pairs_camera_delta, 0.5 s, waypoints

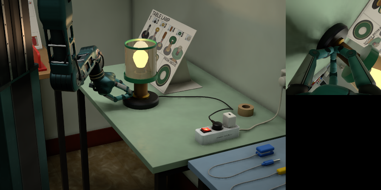R -59 -3 1915, 76 38 53, 51 -85 -13, 0, tips 0 -7 152, 7 4 153, -7 4 152. Base. Camera 1605, 0 -92 -40

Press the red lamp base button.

position x=-10 y=-9 z=-9 rotation rx=-0.1 ry=-0.1 rz=+0.1 thumb thumb_x=+0 thumb_y=+3 thumb_z=-1 index index_x=-5 index_y=-3 index_z=-3 middle middle_x=+4 middle_y=-2 middle_z=-2 | base forward=+0 left=+0 turn_left=+0.0
